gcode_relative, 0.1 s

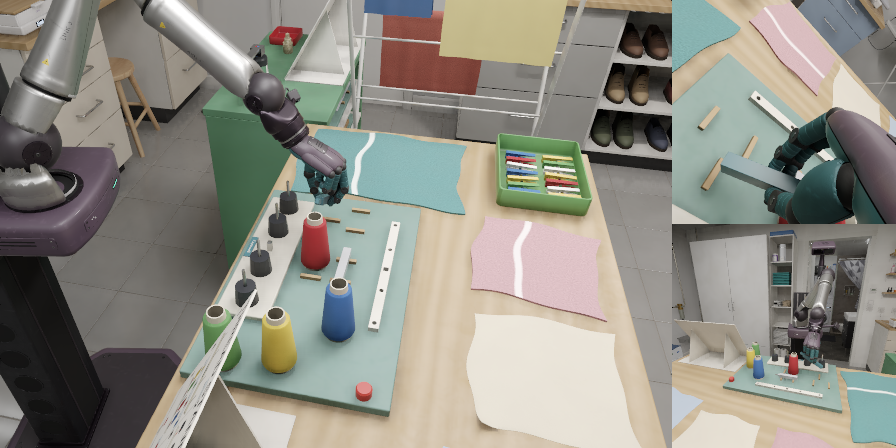R 596 39 992, -1 -8 -100, 98 -18 0, 11, tips 16 32 124, 23 58 125, 7 57 126, -10 42 56, -22 42 51. Base. Camera 621 -857 1637, 0 78 -62, 100 1 1

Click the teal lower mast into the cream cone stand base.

G91 G1 X-7.5 Y-4.4 Z3.2 A-3.8 B0.6 C0.0 S0.0
